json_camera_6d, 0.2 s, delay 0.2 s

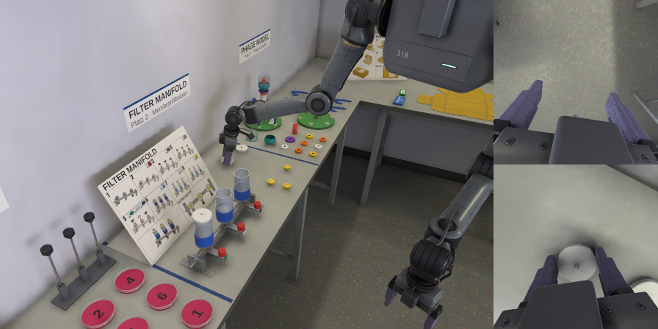R -91 -28 1620, -19 83 53, -12 -56 82, 56. L 413 384 938, 0 83 56, -65 -42 63, 94. Base. Camera 904, 0 -83 -56
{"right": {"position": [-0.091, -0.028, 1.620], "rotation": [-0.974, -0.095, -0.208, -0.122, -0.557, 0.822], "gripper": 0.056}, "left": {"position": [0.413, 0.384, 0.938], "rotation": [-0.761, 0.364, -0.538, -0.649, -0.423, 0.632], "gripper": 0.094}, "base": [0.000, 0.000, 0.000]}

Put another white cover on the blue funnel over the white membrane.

{"right": {"position": [-0.091, -0.037, 1.611], "rotation": [-0.974, -0.095, -0.208, -0.121, -0.557, 0.822], "gripper": 0.046}, "left": {"position": [0.413, 0.384, 0.938], "rotation": [-0.761, 0.364, -0.538, -0.649, -0.423, 0.632], "gripper": 0.094}, "base": [0.000, 0.000, 0.000]}
